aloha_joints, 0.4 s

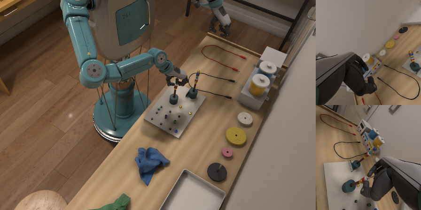R joints 64 32 -86 108 37 -58 40, 443 -37 141, 4 -4 -100, 73 69 0, 8, tips 18 30 107, 18 61 108, 6 44 64. L joints 82 60 -76 127 53 -81 67, 459 231 304, 0 0 -100, -100 0 0, 12, tips 17 -28 107, 18 -66 108, 6 -43 74. Torso joints 400. Base. Camera 891 -759 1133, -36 47 -81, 75 66 5
[1.427, 1.045, -1.331, 2.214, 0.932, -1.416, 1.169, 0.12, 0.017, -0.028, 0.107, 0.018, -0.066, 0.108, 0.006, -0.043, 0.074, 1.115, 0.554, -1.502, 1.886, 0.644, -1.013, 0.695, 0.08, 0.018, 0.030, 0.107, 0.018, 0.061, 0.108, 0.006, 0.044, 0.064, 0.400, 0.000, 0.000, 0.000]

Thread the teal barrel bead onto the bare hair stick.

[1.427, 1.045, -1.331, 2.214, 0.932, -1.416, 1.168, 0.12, 0.017, -0.027, 0.106, 0.018, -0.066, 0.107, 0.006, -0.043, 0.075, 1.116, 0.554, -1.501, 1.886, 0.644, -1.013, 0.695, 0.13, 0.018, 0.028, 0.106, 0.017, 0.067, 0.108, 0.006, 0.044, 0.073, 0.400, 0.000, 0.000, 0.000]
